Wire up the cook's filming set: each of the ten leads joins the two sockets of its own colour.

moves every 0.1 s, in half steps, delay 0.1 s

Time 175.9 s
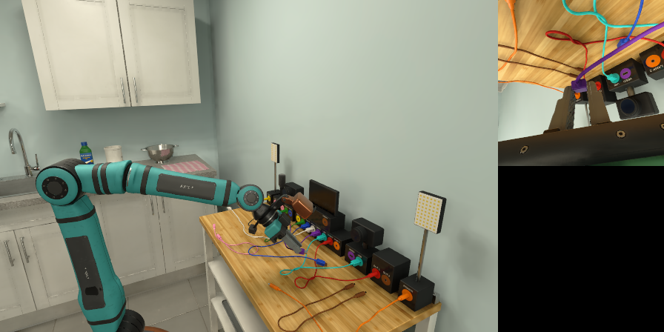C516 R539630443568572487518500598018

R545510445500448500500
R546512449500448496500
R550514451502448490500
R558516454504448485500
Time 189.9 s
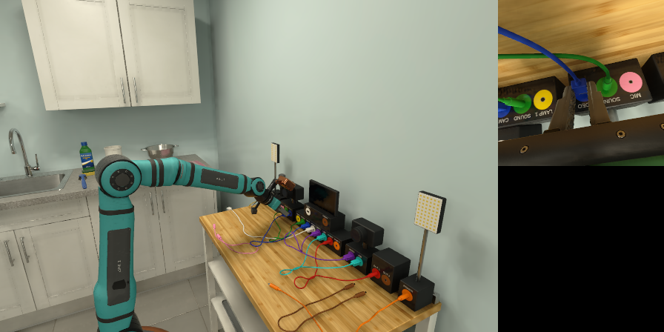C516 R541648549565570531457500590018

R520496510
R523498511
hold
hold
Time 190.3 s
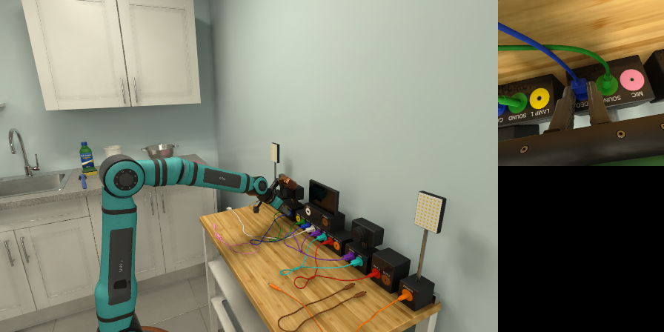C516 R543648550564571530457500590018

R514498506
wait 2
R505498502
R496498497
hold
R496498497
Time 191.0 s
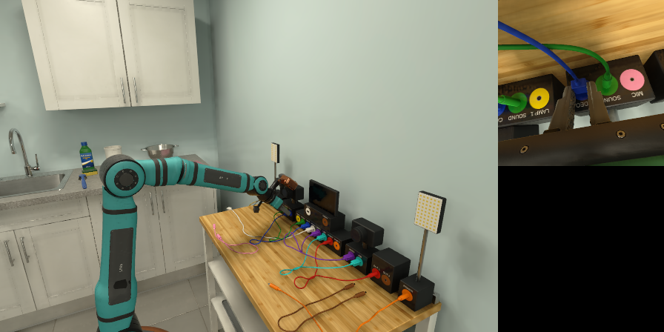C516 R543648550564571530457500590018

R496498497
hold
hold
R499498498500502500510
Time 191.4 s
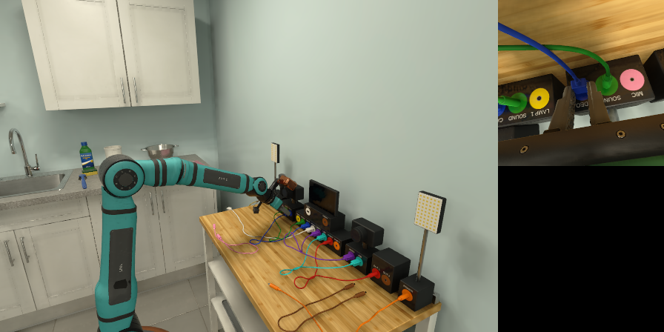C516 R543648550565570531457500590018

R499496498500502500508
hold
R500496500
hold
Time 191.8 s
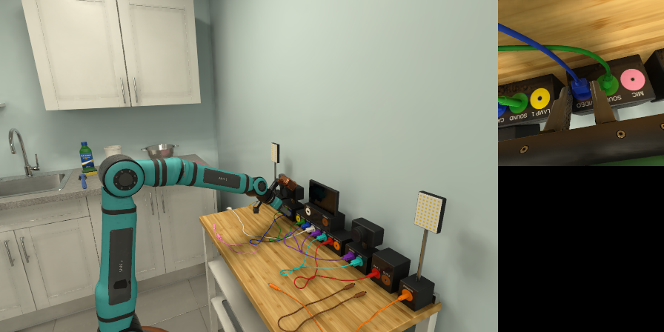C516 R543648550565570530458500591026

hold
hold
hold
R488482494
R480468490
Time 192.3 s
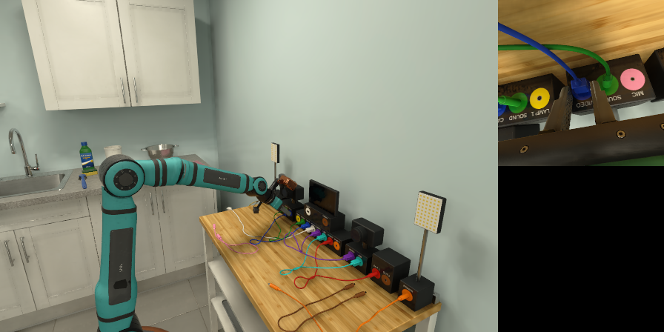C516 R543648550565570530458500591026

R471450485
R466446490
R464456513
R460468546
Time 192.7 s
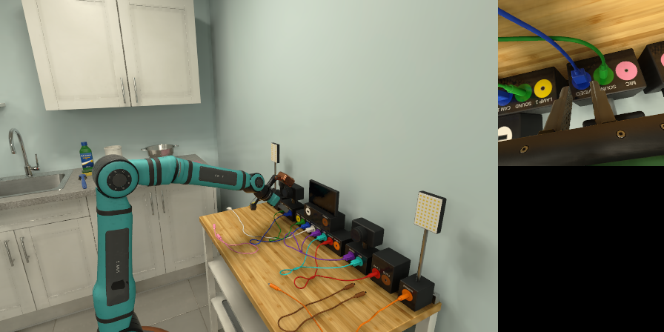C516 R540642549565570530458500591026

R452482590502498499500
R445488625501498497500
R437492646
R433494655501500497500
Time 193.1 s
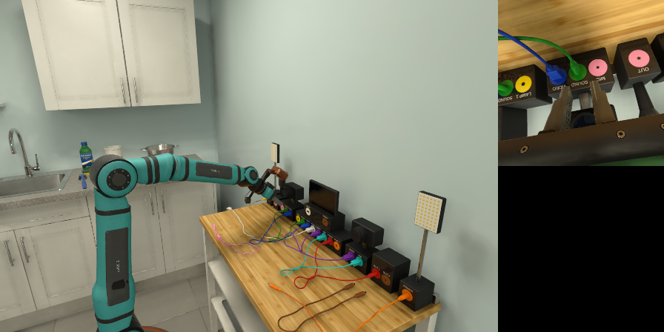C516 R533638560565569531458500591026

R433500655
R438508648503500496500
R450516622
R466518590
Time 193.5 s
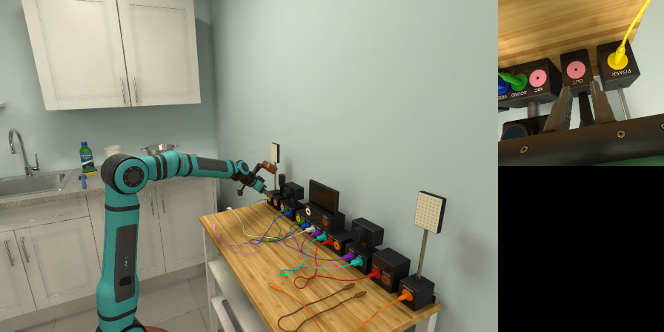C516 R523639585566568530458501591026

R481516552
R491510522
hold
hold
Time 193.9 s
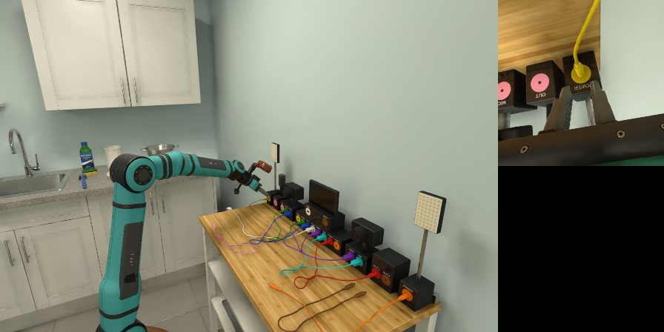C516 R519642597567568531458500591026

R501498497
R501498497
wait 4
R500496496
hold
hold
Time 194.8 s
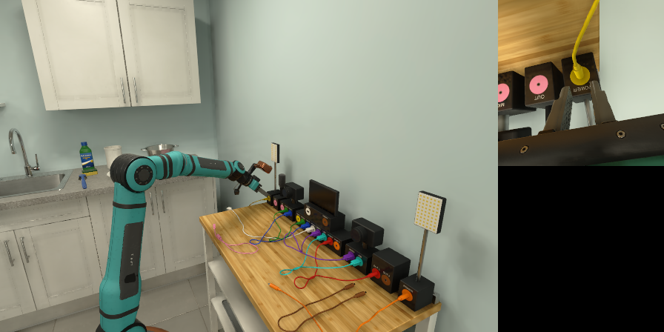C516 R519642597567567531458500591026

hold
R501498497
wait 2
R502508499
R505518502
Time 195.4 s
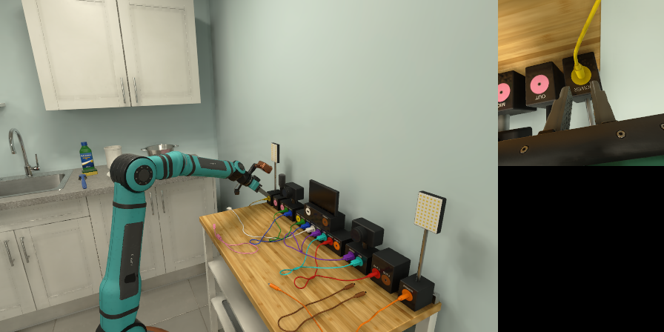C516 R520642597567567531458500591026

R506526504
R508528503
R505524502
R504518500
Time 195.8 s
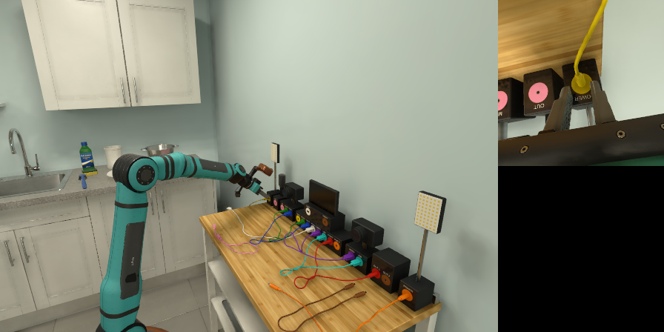C516 R521646598567568531458500591026

R502512499
hold
hold
hold
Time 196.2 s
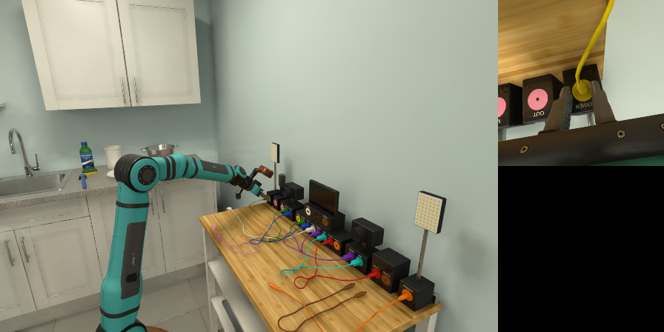C516 R521649598567567531458500591026

R499496498500498500474
hold
hold
hold
hold
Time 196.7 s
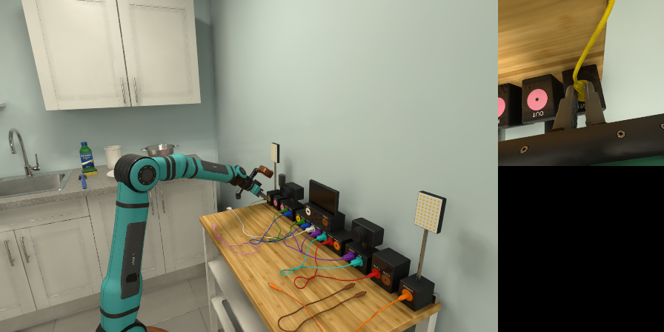C516 R521649598567568532457500590011

hold
R495496494500502500500
R489496492
R483496488
R477496484501502502500
R471496481
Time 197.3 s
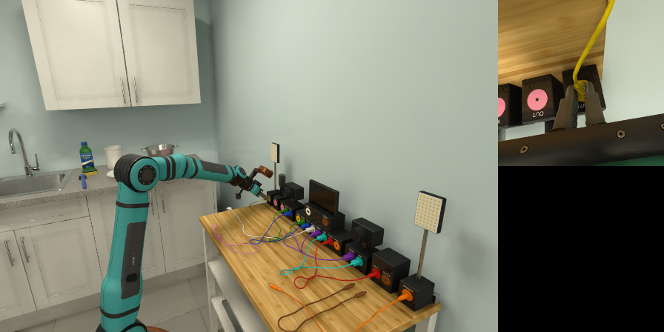C516 R521649598567567532457500590011

R468496480
R471496481
R479498488
R488500493
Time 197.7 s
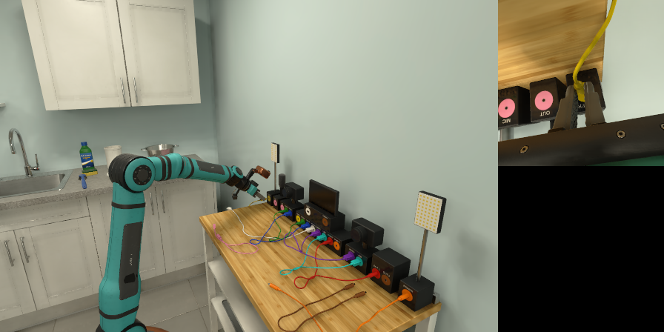C516 R516648596567568531458499591011

hold
hold
hold
R497488488500510500500
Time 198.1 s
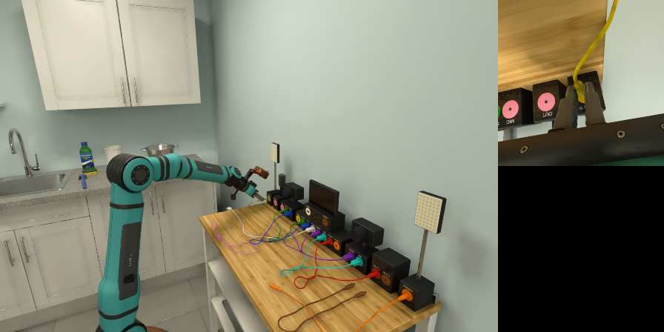C516 R515649595567568531458500591011

R493476477500524500500
R488456457500544500500
R484440439499562498500
R485432423499572498500
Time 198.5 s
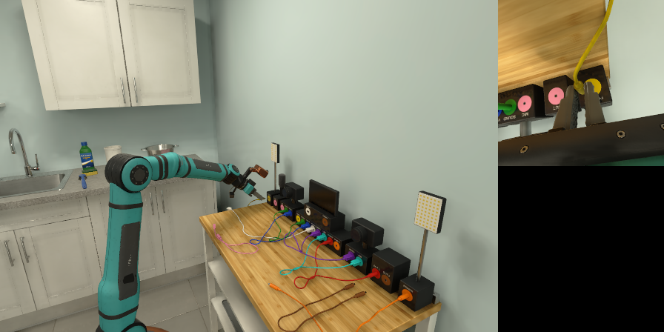C516 R514645591570568521472499596011

R488428410499576498500
R491428402497576499500
R493430399498574501500
R497434397498568501500
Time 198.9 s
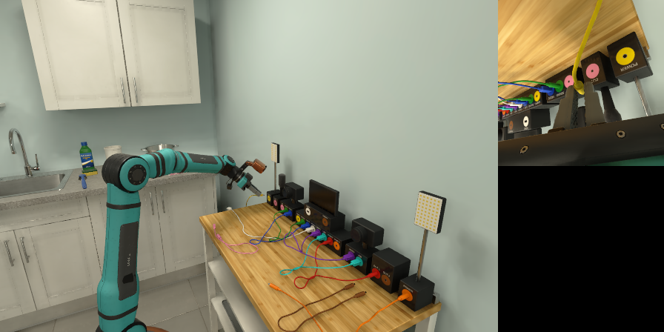C516 R511634578573568492512499599011

R500436395498562501500
R509438394497552499500
R514438396500542500500
R521442397500534500500
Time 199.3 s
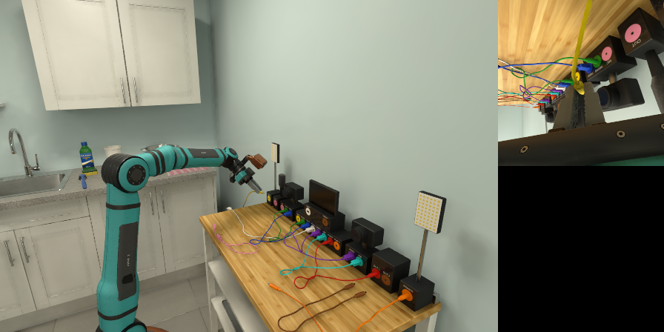C516 R511624561566568468544500590011

R523444396500528500500
R525444397498526501500
R525444397497524499500
R526444398498522501500
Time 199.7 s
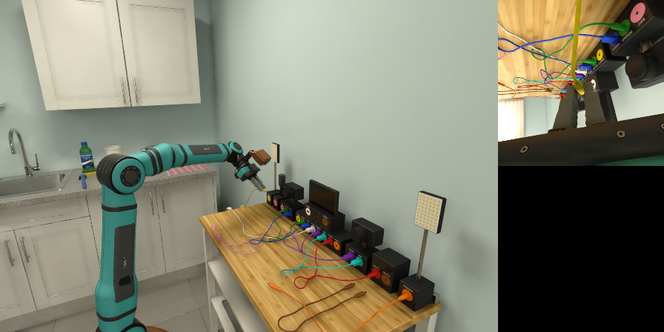C516 R515615545560568458558500582011

R526444398500522500500
R525444397500522500500
R524446397499520498500
R523450396499518498500
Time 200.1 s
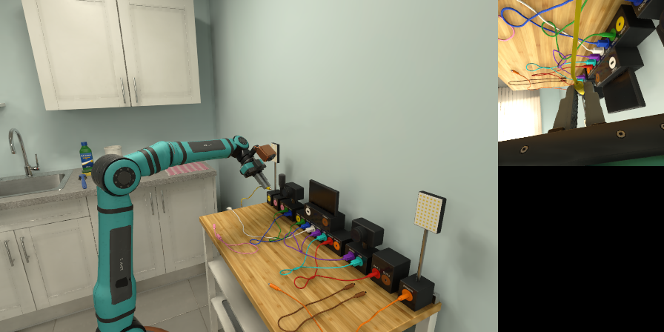C516 R519607529554568451567500574011

R520454395499514498500
R517456392
R516460390
R516464390500502500500
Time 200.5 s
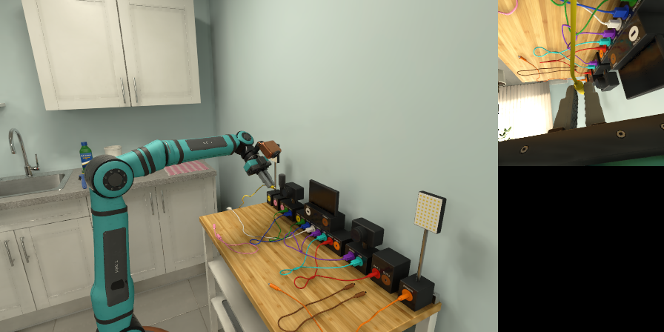C516 R522600512551568447573500569011

R514464391
R514466391
R513464389
R513466389
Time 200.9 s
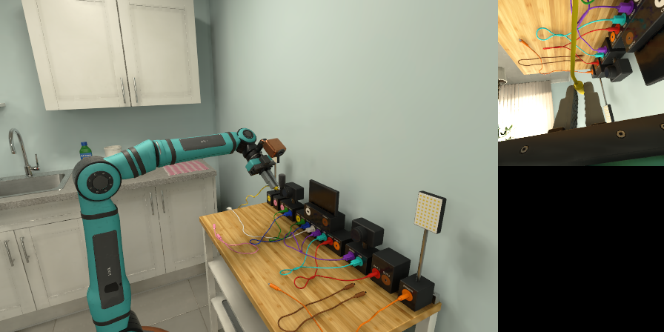C516 R524594494550568447573500568011

R513466389
R511470390
R510474388497498499500
R510478387499496498500
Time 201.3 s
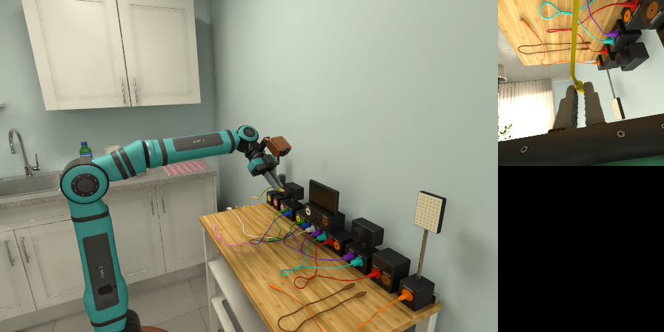C516 R526590476550568447573500568011

R510484387499494498500
R507488386500494500500
R506490388500494500500
R505492395500494500500
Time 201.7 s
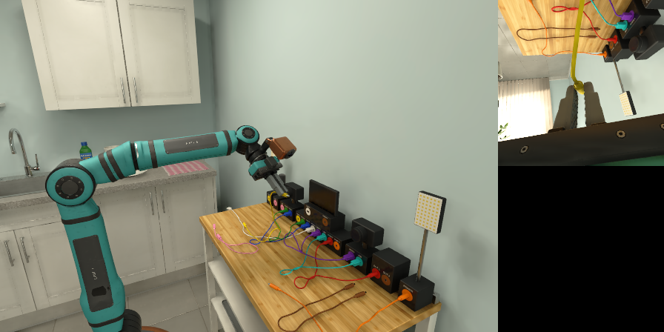C516 R527587458552568448571500571011

R505492409499494498500
R501494433
R500496458
hold
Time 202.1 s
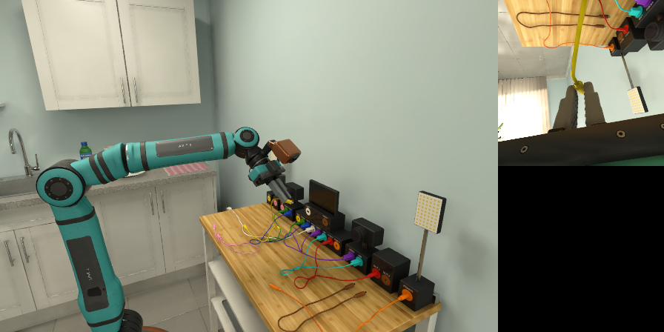C516 R528587444554568450569500573011

R498496492
hold
R497498499500498500500
R497498499
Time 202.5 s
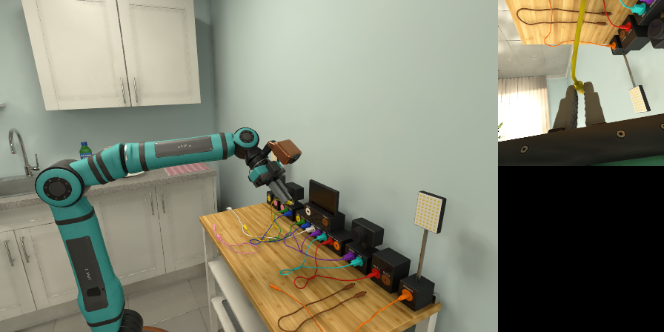C516 R528587442554568450569500573011

hold
R497498499500500500500
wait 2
R496498502
R495498503
hold
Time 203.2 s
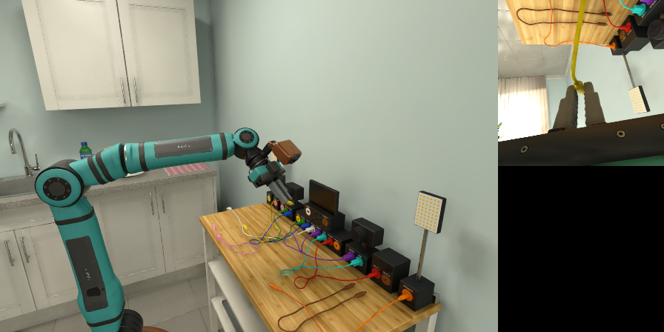C516 R528587442554568450568500573011

hold
hold
R502504508500492500500
R506516522500482500500
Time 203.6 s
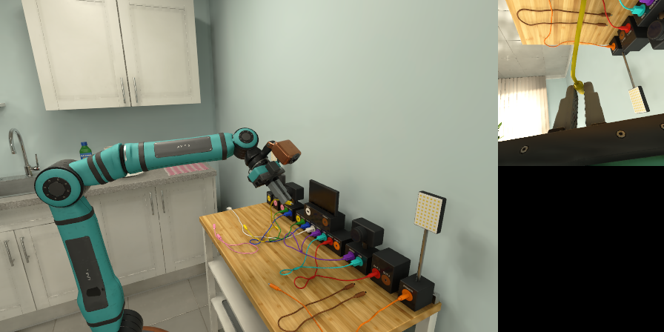C516 R528587442554568450568500573011

R513542549500456500500
R520566579502432499500
R526586605502410499500
R529596619502400499500
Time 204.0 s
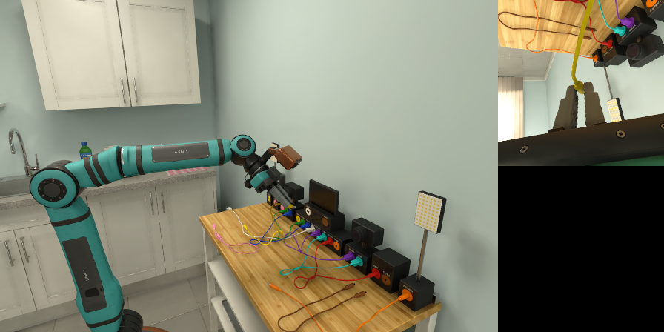C516 R531594451564568464548501588011

R526590618502402499500
R521582612502408499500
R518576611504414498500
R517576618504418498500
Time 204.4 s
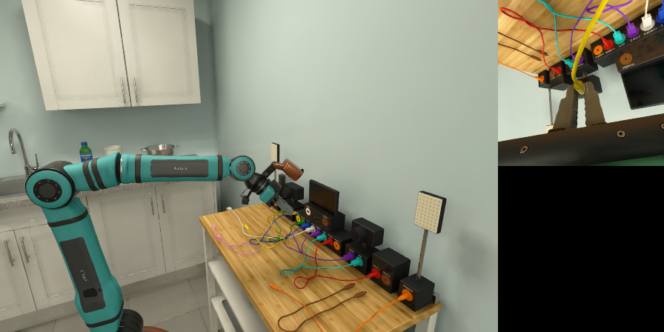C516 R536609469573569502497501600011

R517578627504430498500
R513578638502450499500
R510576644502470499500
R505570649
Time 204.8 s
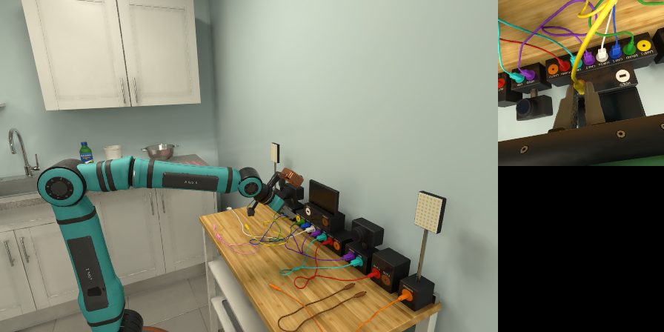C516 R539622490568568528462500592011

R503566652
R500562656
R500562651
R507566639
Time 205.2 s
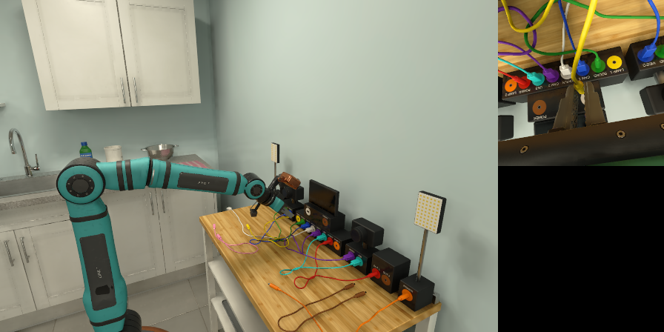C516 R541633514567568530458500591011

R515568613
R525568579
R527556547
R522540523
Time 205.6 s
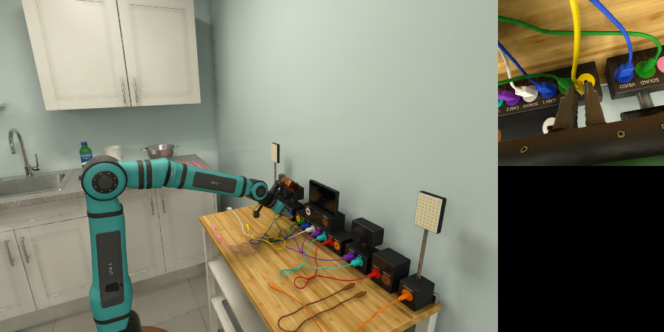C516 R544644531567568531458500591011

R514522511
R506510504
hold
hold
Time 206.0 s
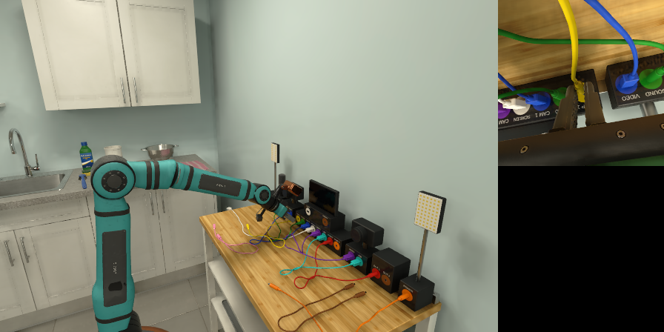C516 R547649533567568531458500591011

hold
hold
R501496502
R506496504499498498500
R512496506
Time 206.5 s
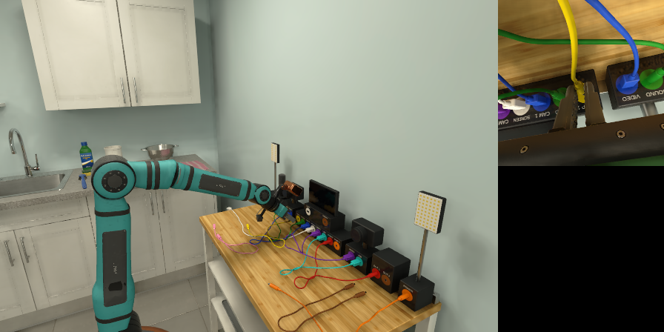C516 R547649534567568531458500591011

R514496506
R515496508500500500500
R518496509
R520498510
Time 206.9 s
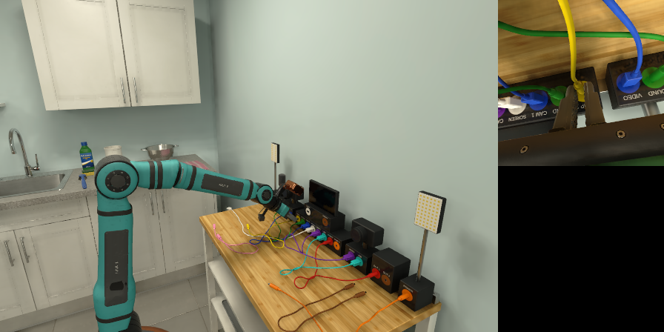C516 R549648534566568531457500590011

R521498512
R520498510
hold
hold
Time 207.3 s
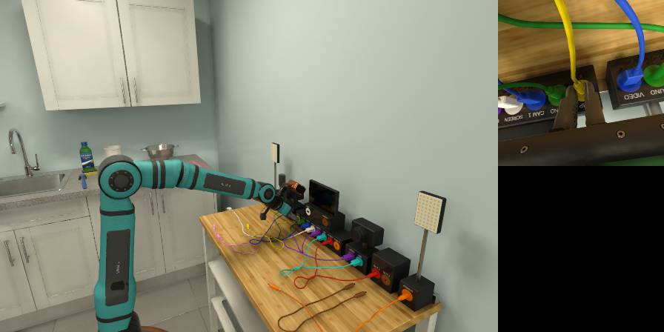C516 R551649535566569531457500590011

hold
R503498501
R496498497
R494498496
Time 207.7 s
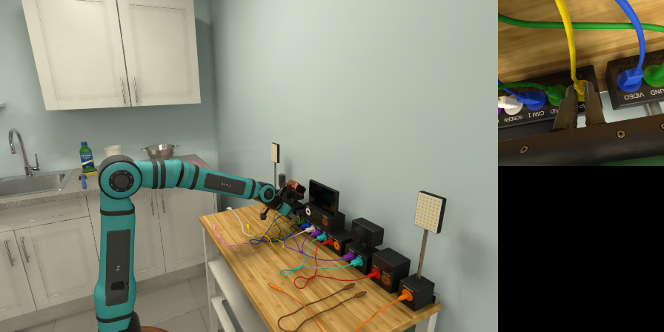C516 R551649535566569531457500590011

hold
hold
hold
R497496499500500500510
R499496498500500500508
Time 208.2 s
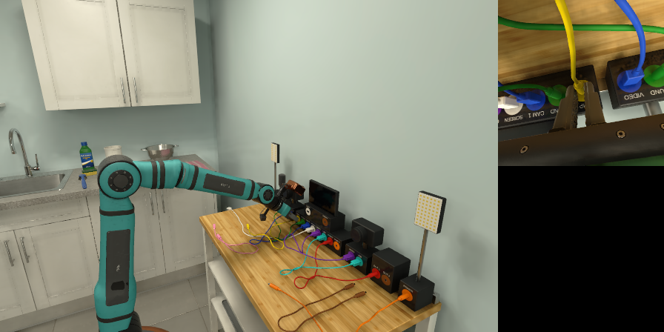C516 R551649535567568531457500590011

hold
R500498500
hold
hold
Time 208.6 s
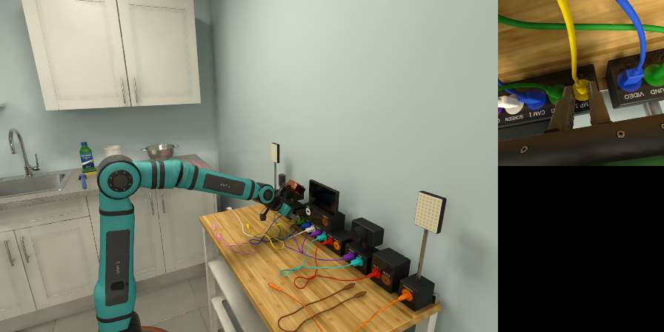C516 R551648535567568531457500590019

hold
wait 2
R489476496
R482454491
R472428487
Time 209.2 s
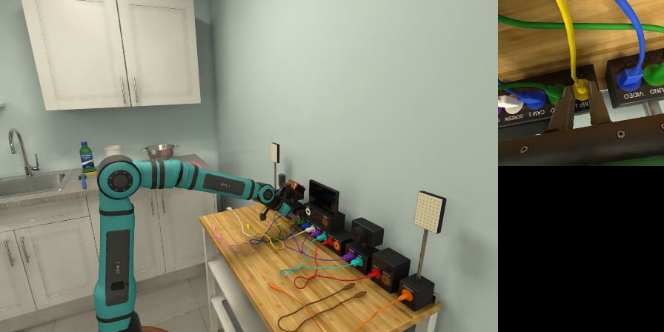C516 R550647535567568531457500590019

R465416483500498500503
R458428487500488500500
R449450491500476500500
R438474497500462500500
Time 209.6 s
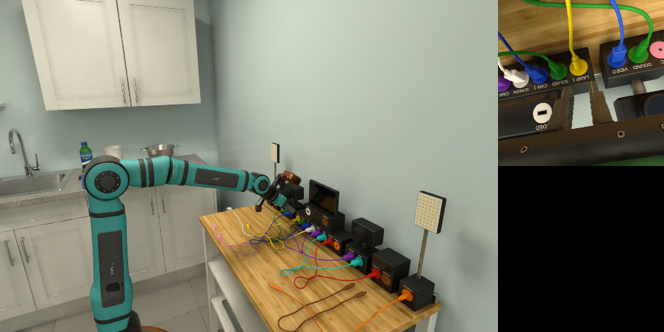C516 R545636533566568533455500589022

R429488501500452500500
R419494502500444500500
R411496503500434500500
R400498504502426499500
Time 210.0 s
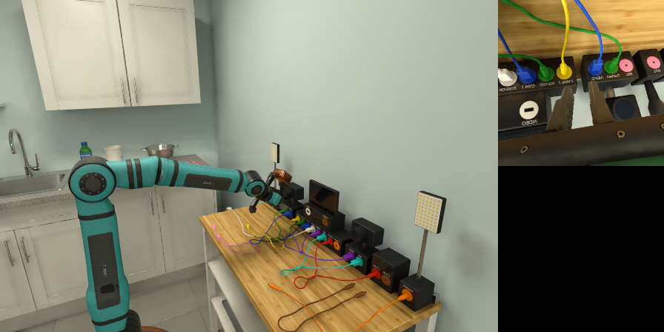C516 R533634533555568549433501574022

R384498503503414501500
R367506505503404501500
R357522503501398502500
R359546502501398502500
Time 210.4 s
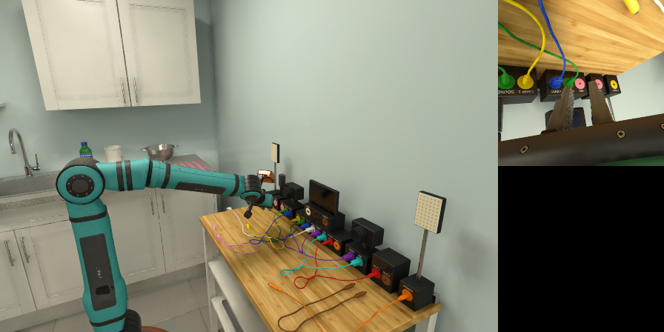C516 R515635534527568568407501536022

R385566500501416502500
R417574498501438502500
R452562497501464502500
R475544499
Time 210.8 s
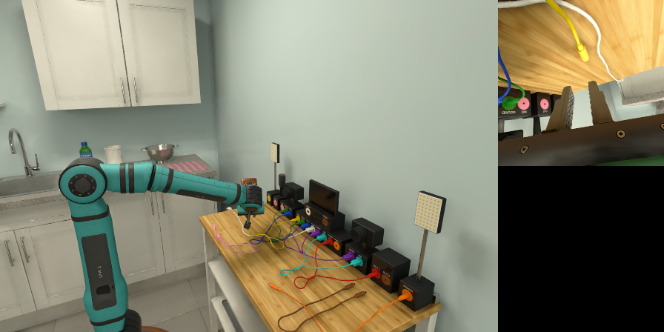C516 R497645535495567574400501492022

hold
hold
hold
R499500498
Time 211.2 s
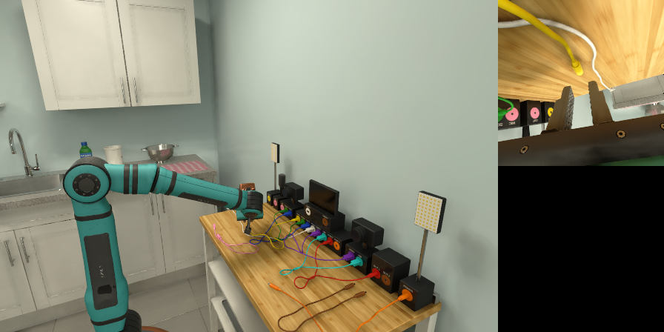C516 R496649535491567573401500488022

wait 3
R497512504498498501495
R496526506498496501500
R495538509
R497536508
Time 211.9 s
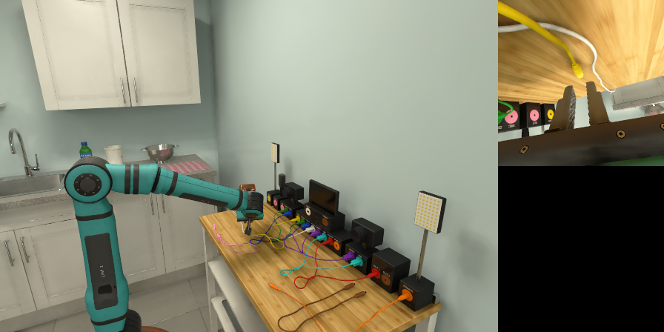C516 R496651535490568573401500487017

R495526504
R496516502
hold
R498502501
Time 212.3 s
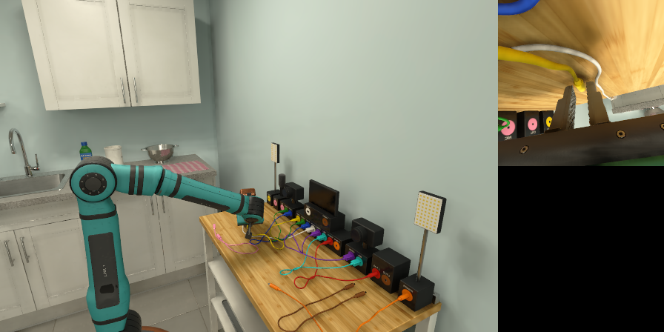C516 R495656537489568573401500486017

hold
R498498501499500498483
hold
hold
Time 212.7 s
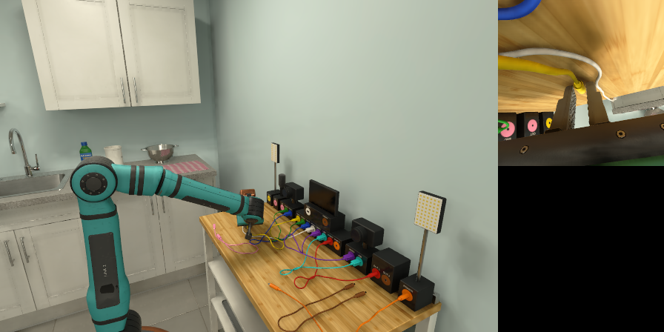C516 R495656537489568573401500486011

hold
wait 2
R497474499488500499500
R498450501477500498500
R500418509464504495500
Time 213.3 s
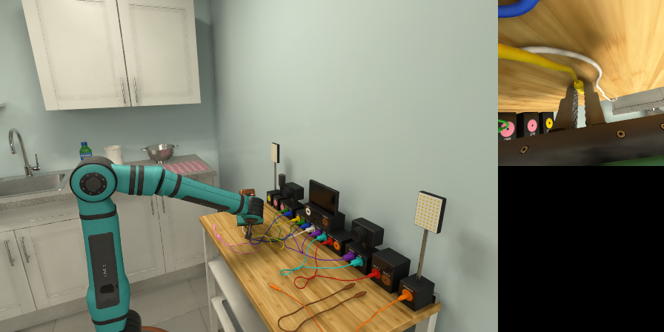C516 R495656537490569572401500486011

R504406522459512493500
R514416557467534496500
R524440595479558497500
R532468622493576499500
